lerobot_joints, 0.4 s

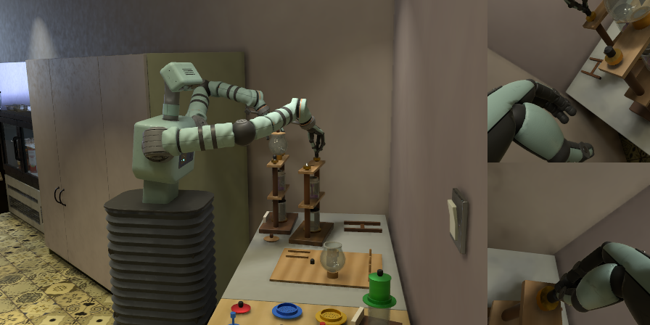R joints 102 14 -58 51 98 -79 36, 603 126 332, 1 0 -100, 71 70 1, 0, tips 12 37 103, 17 44 106, 3 41 104. L joints 46 127 -35 127 126 -49 28, 394 361 345, 0 0 -100, -97 25 0, 38, tips 13 -14 105, 18 -64 105, 3 -64 105. Torso joints 243. Base. Camera 735 -1928 697, -20 96 -20, 98 20 -3
{"right_j1.pos": 102.4, "right_j2.pos": 14.4, "right_j3.pos": -58.5, "right_j4.pos": 50.9, "right_j5.pos": 98.0, "right_j6.pos": -79.0, "right_j7.pos": 35.5, "right_grip.pos": 0, "right_thumb_x.pos": 11.8, "right_thumb_y.pos": 37.3, "right_thumb_z.pos": 103.2, "right_index_x.pos": 17.1, "right_index_y.pos": 43.5, "right_index_z.pos": 105.7, "right_middle_x.pos": 2.9, "right_middle_y.pos": 40.6, "right_middle_z.pos": 103.8, "left_j1.pos": 46.4, "left_j2.pos": 127.2, "left_j3.pos": -34.7, "left_j4.pos": 127.4, "left_j5.pos": 125.7, "left_j6.pos": -49.3, "left_j7.pos": 27.6, "left_grip.pos": 47, "left_thumb_x.pos": 12.9, "left_thumb_y.pos": -14.0, "left_thumb_z.pos": 104.7, "left_index_x.pos": 18.1, "left_index_y.pos": -64.4, "left_index_z.pos": 105.2, "left_middle_x.pos": 3.2, "left_middle_y.pos": -64.3, "left_middle_z.pos": 105.0, "t1.pos": 242.6, "forward.pos": 0.0, "left.pos": 0.0, "turn_left.pos": 0.0}

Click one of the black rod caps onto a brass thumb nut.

{"right_j1.pos": 101.2, "right_j2.pos": 13.6, "right_j3.pos": -58.9, "right_j4.pos": 50.2, "right_j5.pos": 97.1, "right_j6.pos": -77.9, "right_j7.pos": 34.6, "right_grip.pos": 0, "right_thumb_x.pos": 13.6, "right_thumb_y.pos": 41.9, "right_thumb_z.pos": 101.8, "right_index_x.pos": 17.3, "right_index_y.pos": 36.8, "right_index_z.pos": 103.5, "right_middle_x.pos": 4.0, "right_middle_y.pos": 40.7, "right_middle_z.pos": 104.1, "left_j1.pos": 46.0, "left_j2.pos": 126.3, "left_j3.pos": -34.1, "left_j4.pos": 126.6, "left_j5.pos": 125.7, "left_j6.pos": -50.0, "left_j7.pos": 27.8, "left_grip.pos": 47, "left_thumb_x.pos": 13.0, "left_thumb_y.pos": -13.7, "left_thumb_z.pos": 104.7, "left_index_x.pos": 18.1, "left_index_y.pos": -64.5, "left_index_z.pos": 105.2, "left_middle_x.pos": 3.2, "left_middle_y.pos": -63.5, "left_middle_z.pos": 105.0, "t1.pos": 241.6, "forward.pos": 0.0, "left.pos": 0.0, "turn_left.pos": 0.0}
